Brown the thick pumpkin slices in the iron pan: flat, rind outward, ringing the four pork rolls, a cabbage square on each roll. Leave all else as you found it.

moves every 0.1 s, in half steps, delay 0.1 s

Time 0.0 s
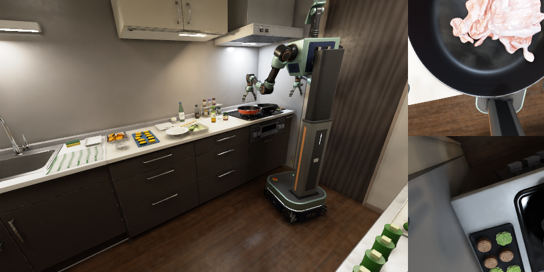C521 R762574744500600500403500476126t500425646i512574647m488574647e777537669 L618574711500600500597500524126t500575645i512426647m488426647e636540637

R499498497 L499498497
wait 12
R482490501503494503500t500501500i500499500m500499500 L515504481505506498500
R461482504507486510500t500504501i500497501m500497501 L533512462510514493500
R431470506510476518500t500515505i500489504m500489504 L551518435514524489500
R408458509513466524500t500504500i500496500m500496500 L562518412518530489500
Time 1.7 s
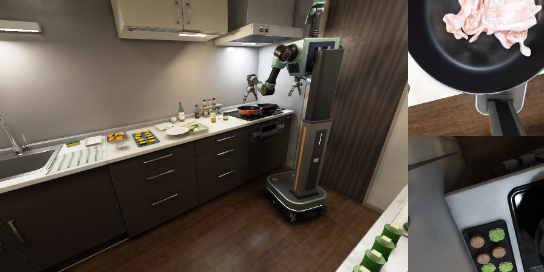C521 R758572745497600502404497471126t500427646i512572647m488572647e776538669 L621575708502600503598497519126t500575645i512426647m488426647e638543632

R396450512514460526500t500501498 L566518394518532489500
R393448513513456526500t500501497i500498498m500498498 L562516388516534490500
R392446515512454523500t500503500i500501500m500501500 L552518385514534493500
R391446516511452520500t500511503i500492502m500492502 L544522384511532496500
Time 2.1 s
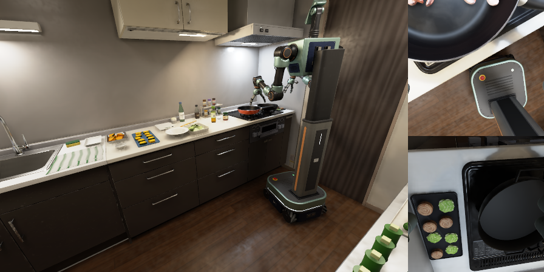C521 R736562748477597507419485443117t500433646i512567648m488567648e766537672 L636579686512598515599489494126t500575645i512426647m488426647e648552606

R389446517510448518500t500503499i500497499m500497499 L535536380504534502500
R389446513510446516500i500499498m500499498 L523550381499536506500
R391446512510446511500t500498498i500500498m500500498 L507570393494534508500
R389444511510444507500t500501500i500499500m500499500 L496588403490532513500
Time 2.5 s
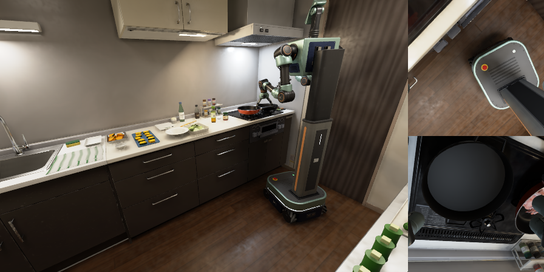C521 R711550751462592502449481416106t500439646i512562647m488562647e751529680 L644587661515598516594491468126t500575645i512426647m488426647e656550577

R387442508512442503500t500515502i500487502m500487502 L486602415487532514500
R388440504514440502500t500505501i500495501m500495501 L482608424484532515500
R399440500517446501500t500512501i500489501m500489501 L479608431484530515500
R406440499519450502500t500492499i500505499m500505499 L479612431485530513500
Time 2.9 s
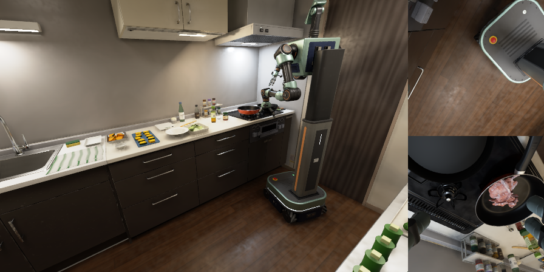C521 R687538753460591492491487401091t500447647i512555648m488555648e734514688 L641608642508600504584495446126t500575645i512426647m488426647e657544563

R432454495517464501500t500491498 L476610432488530512500
R453466496513478501500 L474612431488532512500
R479482497506490501500t500496499i500503499m500503499 L475610434489534510500
L474612436490534508500
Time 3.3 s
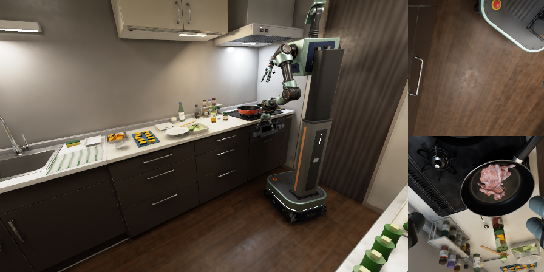C521 R670528753462592491520499402103t500440646i512559647m488559647e724501690 L635634627498600492570496428126t500575645i512426647m488426647e654544560

L476612436493536506500
L476608441498536504500
L476608443501536503500
L478602452506536501500
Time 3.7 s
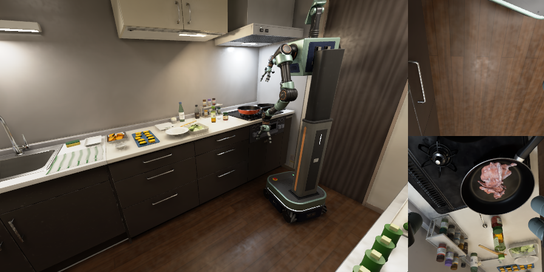C521 R669528753462592491521500402105t500438645i512560647m488560647e724500690 L630659613491599488548494412126t500575645i512426647m488426647e650546564

L480586471513532500500
L482572487518526499500
L486546502518518499500
L490526508515510500500
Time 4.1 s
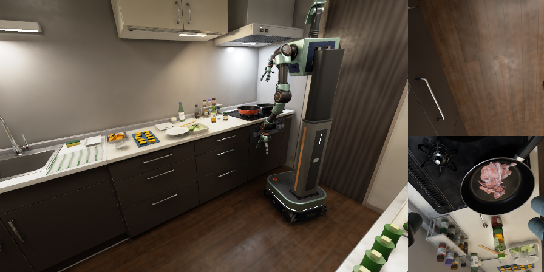C521 R669528753462592492521500402105t500438645i512560647m488560647e724500690 L625679607489599499525502403126t500575645i512426647m488426647e645549574

R503498497 L496512505510504502500
hold
hold
hold
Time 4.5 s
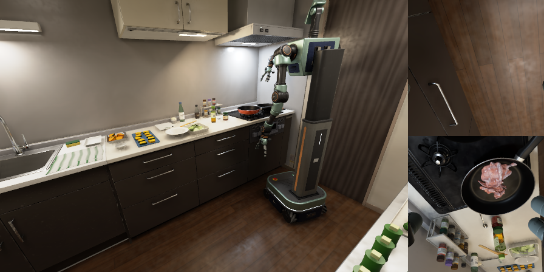C521 R669528753462592492521500402105t500438645i512560647m488560647e724500690 L623683608488599507520510403126t500575645i512426647m488426647e643550579

hold
hold
hold
R503496497 L503496499
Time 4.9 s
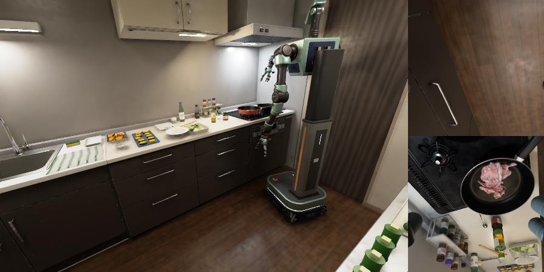C521 R669528753462592491521500402105t500438645i512560647m488560647e724500690 L623683608488599507520510403126t500575645i512426647m488426647e643550578

hold
hold
hold
hold
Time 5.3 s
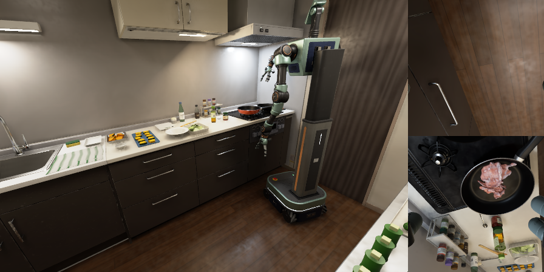C521 R670527753462592492521500402105t500438645i512560647m488560647e724500690 L623682608488599507521510403126t500575645i512426647m488426647e643550578

hold
hold
hold
hold
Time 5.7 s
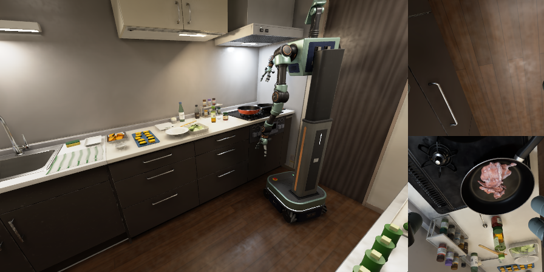C521 R670528753462592491521500402105t500438645i512560647m488560647e724500690 L623682608489599507521510403126t500575645i512426647m488426647e643550578

hold
hold
hold
hold
